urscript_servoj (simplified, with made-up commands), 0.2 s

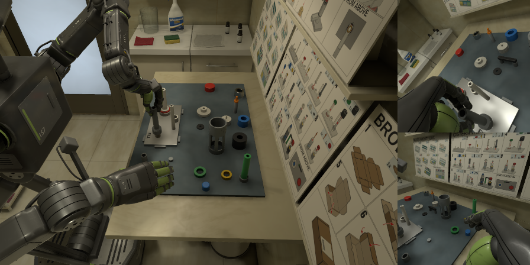R joints 79 80 -65 114 -64 49 -158, 440 -220 181, -8 64 -76, 94 30 16, 96, tips 15 -12 123, 21 106 124, 4 106 125, -13 107 122, -28 104 102. L joints 131 13 -115 108 104 -99 145, 415 88 143, 0 1 -100, -45 -89 -1, 15, tips 14 -29 125, 24 -58 126, 6 -59 127, -10 -40 66, -21 -39 59. Torso joints 340. Base. Camera 585 -615 674, -2 74 -67, 100 2 0
right: servoj([1.3873, 1.3936, -1.1341, 1.9954, -1.1145, 0.8513, -2.7563])
right: rq_move(0)
right: set_thumb([0.015, -0.012, 0.123])
right: set_index([0.021, 0.106, 0.124])
right: set_middle([0.004, 0.106, 0.125])
right: set_ring([-0.013, 0.107, 0.122])
right: set_little([-0.028, 0.104, 0.102])
left: servoj([2.2825, 0.2211, -2.0037, 1.8778, 1.8185, -1.7192, 2.5258])
left: rq_move(216)
left: set_thumb([0.014, -0.029, 0.125])
left: set_index([0.024, -0.058, 0.126])
left: set_middle([0.006, -0.059, 0.127])
left: set_ring([-0.010, -0.040, 0.066])
left: set_little([-0.021, -0.039, 0.059])
set_torso([0.340])
set_base([0.000, 0.000, 0.0000])

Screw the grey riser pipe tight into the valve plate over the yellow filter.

right: servoj([1.3880, 1.3931, -1.1340, 1.9968, -1.1164, 0.8509, -2.7540])
left: servoj([2.2840, 0.3339, -1.9617, 2.0305, 1.6378, -1.6059, 2.2594])
left: rq_move(255)
left: set_thumb([0.015, -0.040, 0.122])
left: set_index([0.022, -0.050, 0.124])
left: set_middle([0.006, -0.054, 0.123])
left: set_ring([-0.010, -0.041, 0.063])
left: set_little([-0.021, -0.039, 0.057])
set_base([0.000, 0.000, 0.0002])
